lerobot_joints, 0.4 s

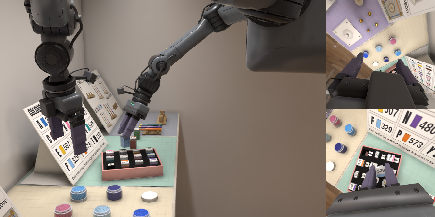R joints 84 55 -123 86 -21 10 -109, 559 -304 133, 33 43 -84, 80 -60 0, 27. L joints 105 40 -118 107 -58 7 -141, 483 166 265, 5 -19 -98, 88 -46 14, 94. Torso joints 627. Base. Camera 18 846 533, 31 -92 -24, -95 -32 -1
{"right_j1.pos": 84.1, "right_j2.pos": 55.3, "right_j3.pos": -122.7, "right_j4.pos": 86.2, "right_j5.pos": -21.4, "right_j6.pos": 10.5, "right_j7.pos": -109.1, "right_grip.pos": 28, "left_j1.pos": 104.7, "left_j2.pos": 39.6, "left_j3.pos": -118.2, "left_j4.pos": 107.2, "left_j5.pos": -57.7, "left_j6.pos": 6.9, "left_j7.pos": -141.3, "left_grip.pos": 100, "t1.pos": 627.3, "forward.pos": 0.0, "left.pos": 0.0, "turn_left.pos": 0.0}

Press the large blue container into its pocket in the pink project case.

{"right_j1.pos": 85.4, "right_j2.pos": 48.4, "right_j3.pos": -124.9, "right_j4.pos": 79.9, "right_j5.pos": -23.8, "right_j6.pos": 21.9, "right_j7.pos": -121.1, "right_grip.pos": 19, "left_j1.pos": 104.7, "left_j2.pos": 39.6, "left_j3.pos": -118.2, "left_j4.pos": 107.2, "left_j5.pos": -57.7, "left_j6.pos": 6.9, "left_j7.pos": -141.3, "left_grip.pos": 100, "t1.pos": 627.1, "forward.pos": 0.1, "left.pos": -0.1, "turn_left.pos": 0.0}
